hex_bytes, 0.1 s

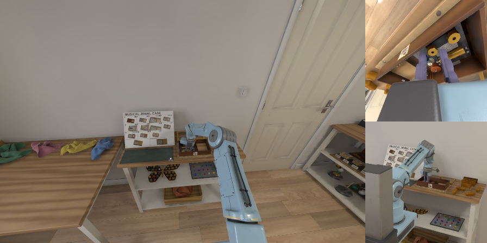R 60 681 699, -1 100 0, -94 -1 35, 25. Base. Camera 1536, 0 52 85, 100 0 0

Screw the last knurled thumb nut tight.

7FB7F882F8017FD771A89800800800
